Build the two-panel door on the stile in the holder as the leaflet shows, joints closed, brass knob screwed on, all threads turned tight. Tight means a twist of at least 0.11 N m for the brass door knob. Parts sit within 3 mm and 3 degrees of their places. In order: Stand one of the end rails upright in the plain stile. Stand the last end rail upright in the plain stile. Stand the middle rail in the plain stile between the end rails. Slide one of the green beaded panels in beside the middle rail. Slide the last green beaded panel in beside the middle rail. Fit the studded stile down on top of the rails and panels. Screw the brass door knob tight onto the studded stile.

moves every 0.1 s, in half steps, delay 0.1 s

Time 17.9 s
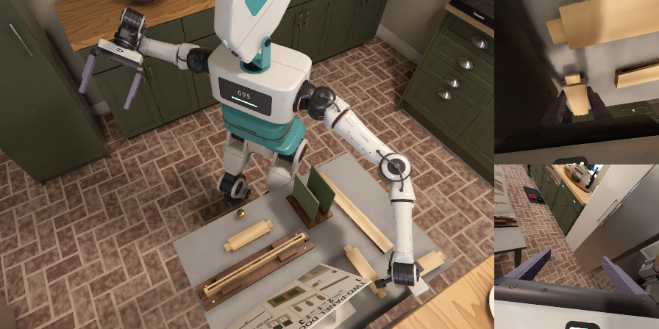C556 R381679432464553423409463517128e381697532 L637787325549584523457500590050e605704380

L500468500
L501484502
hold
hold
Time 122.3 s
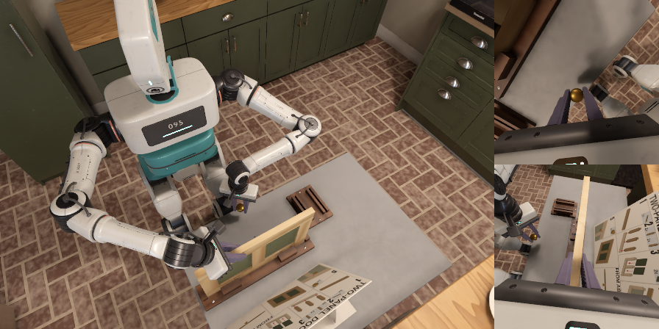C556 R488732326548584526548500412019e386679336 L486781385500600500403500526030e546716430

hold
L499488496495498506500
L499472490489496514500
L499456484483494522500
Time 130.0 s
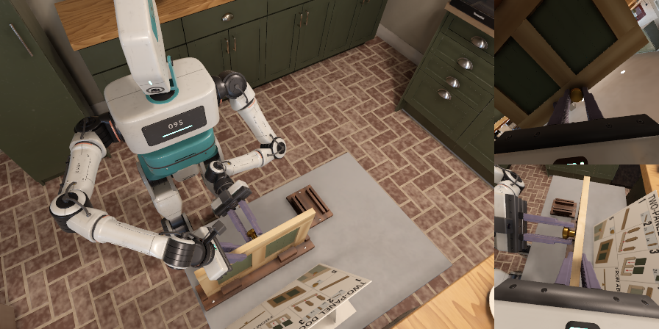C556 R489732326548584526548500412019e386679336 L499729336548500412569438538030e521756440

L503502497553500405500
L503502497555500404500e535452471
L504502499554500402500
L504502499552500403500e529448471
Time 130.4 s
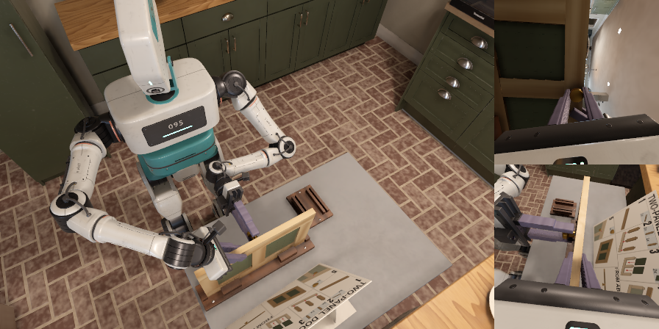C556 R488732326548584526547500412019e386679336 L499729336548500412508400504030e529747434

L503500497553500405500
L503500497555500404500
L504500499554498402500e519444467
L504500499552500403500
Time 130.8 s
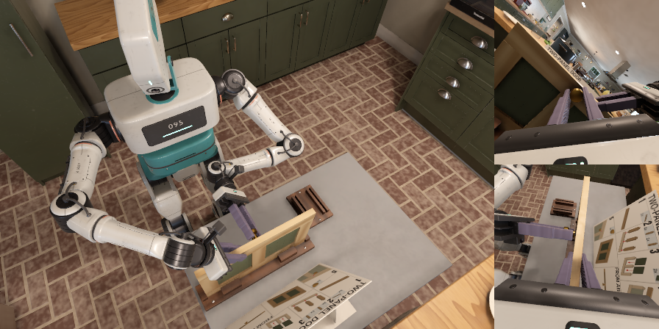C556 R489732326548584526547500412019e386679336 L499729336548500412442425468030e534736427

L503500497553500405500
L503500497553498405500e508440464
L503500497553498405500
L503500497555500404500
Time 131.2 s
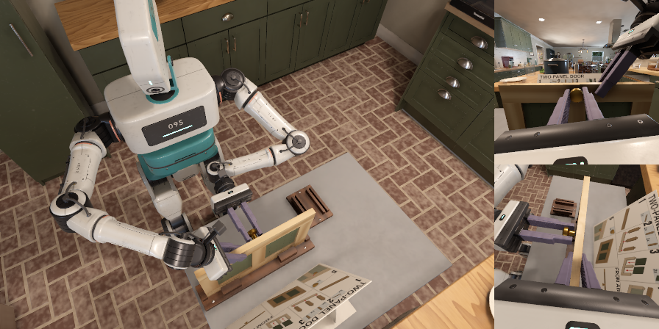C556 R488732326548584526548500412019e386679336 L499729336548500412412497452030e537724421

L501500498554500402500
L501500498552500403500
L501500498553500405500e490430467
L501500498553500405500
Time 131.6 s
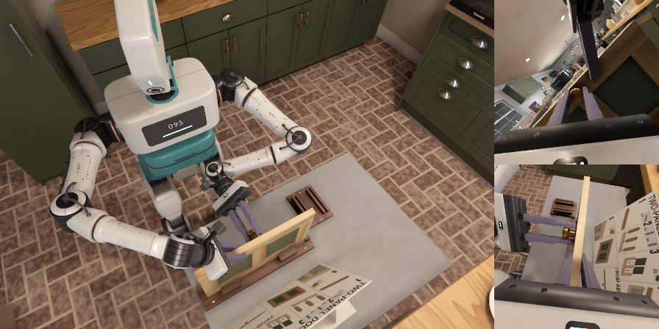C556 R488732326548584526548500412019e386679336 L499729336548500412438571466030e537711414

L501500498554500402500
L501500498550500410500
L501500498531500443500
hold
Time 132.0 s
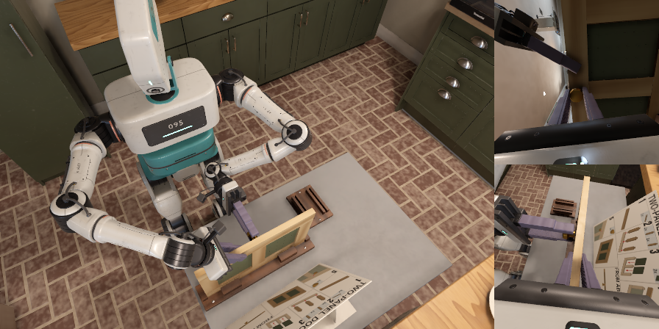C556 R488732326548584526548500412019e386679336 L499729336548500412501600501030e533696408

hold
hold
L501502498502498499512
hold
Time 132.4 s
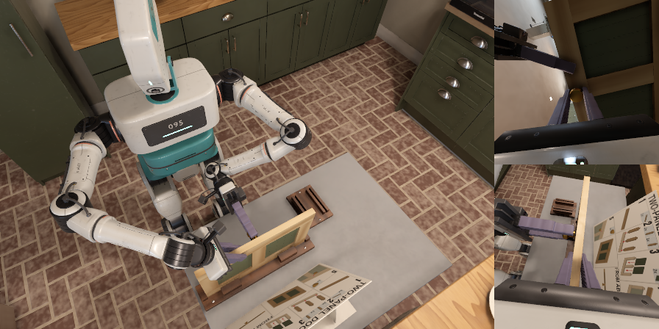C556 R488732326548584526548500412019e386679336 L499729336548500412510599505030e532694407

L501502498500500500500
hold
L500500500489500520500
L500500500469500557500
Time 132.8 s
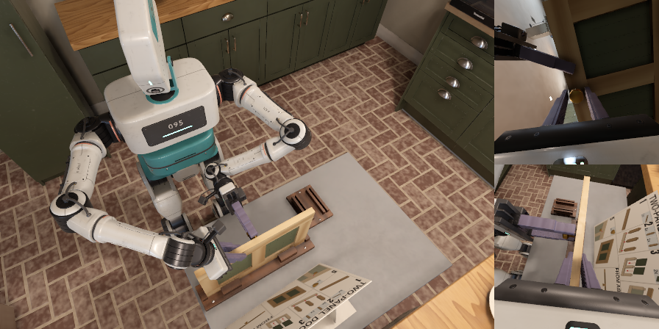C556 R488732326548584526548500412019e386679336 L499729336548500412508600504042e532694407

L500502500452500585500
L502502499448500593500
L502500499448500591500
L500500500448500591500
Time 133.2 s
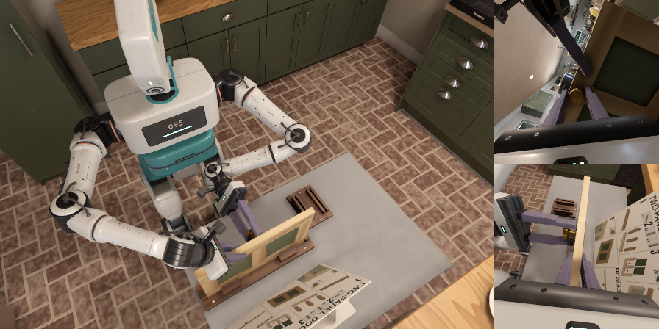C556 R488732326548584526548500412019e386679336 L499729336548501412449582473042e536706412

L500500500446500593500
L500500500446500593500e500558529
L500500500448500591500
L500500500448500591500
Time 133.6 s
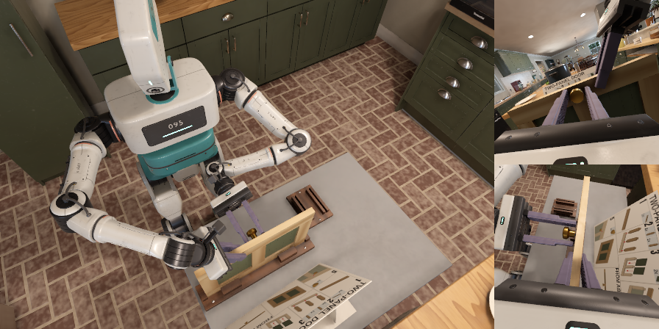C556 R488732326548584526548500412019e386679336 L499729336548501412413515452042e537720419

L500500500448500593500e492554529
L500500500448500593500
L500500500448500591500
L500500500448500591500e481550527
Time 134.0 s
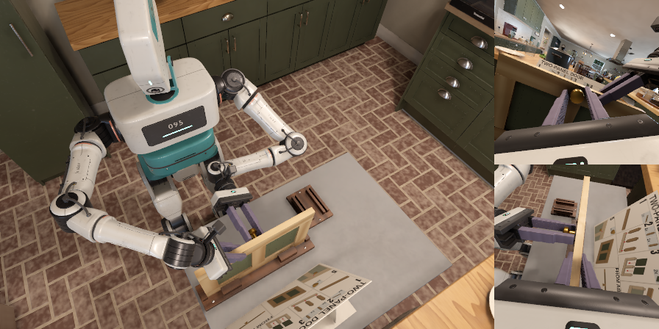C556 R488732326548584526548500412019e386679336 L499729336548501412430440461042e536732425

L498500499448500593500
L498500499446500593500e476546526
L500500500448498593500
L502502499448500593500
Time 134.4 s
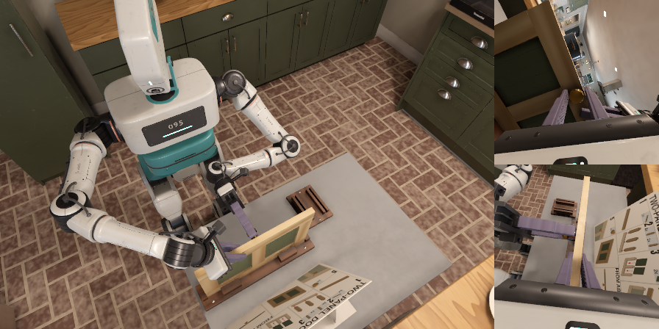C556 R488732326548584526548500412019e386679336 L499729336548500412490401494042e531743431

L500502500448500593500e469542530
L500500500448500593500
L500500500448500593500e462540528
L500500500448498593500
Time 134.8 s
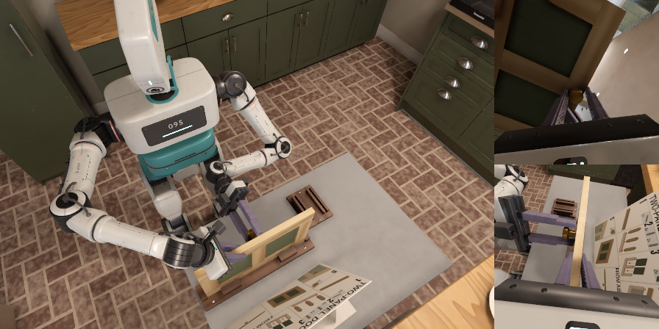C556 R488732326548584526548500412019e386679336 L499729336548501412556423530042e524753438

L500500500458498571500e468528518
L500502500479500533500
hold
hold
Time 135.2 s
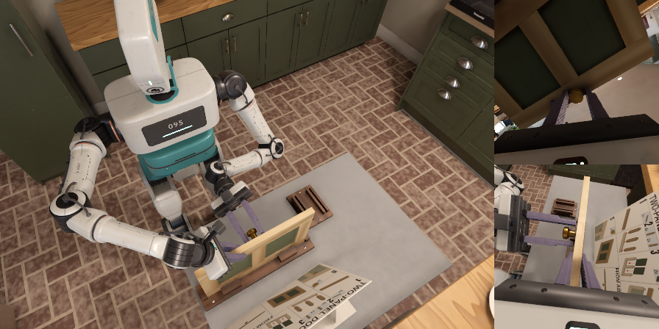C556 R488732326548584526548500412019e386679336 L499729336548500412580461544042e518758442

L500500500502500499460
L500500500502500499460
L500500500500500500460
L500500500500500500463
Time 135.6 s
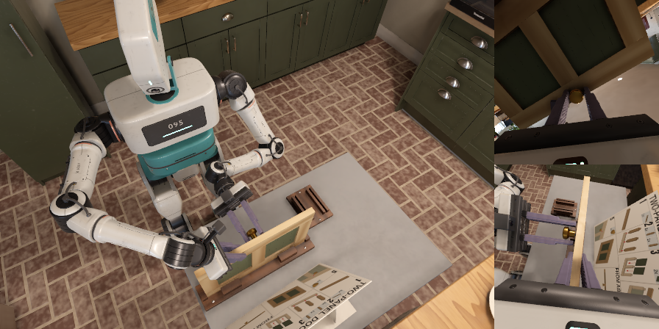C556 R488732326548584526548500412019e386679336 L499729336548500412580460544031e518758442

hold
hold
L500500500511500480500
L500500500533500442500
L500500500548500415500e540464473
